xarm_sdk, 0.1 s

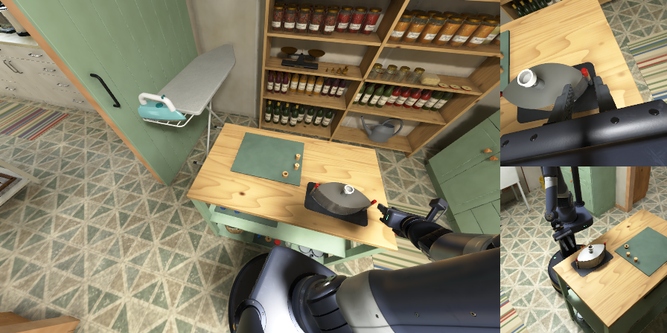R 435 -121 963, 70 15 -69, 22 -98 1, 33. Base. Camera 4 189 1524, 51 29 -81, 49 -87 0
arm.set_servo_cartesian([435.3, -120.6, 962.8, 179.3, -46.1, 12.9])
arm.set_gripper_position(252)
base.move(0.0, 0.0, 0.0)

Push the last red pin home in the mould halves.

arm.set_servo_cartesian([406.6, -126.5, 991.6, 179.5, -45.9, 12.9])
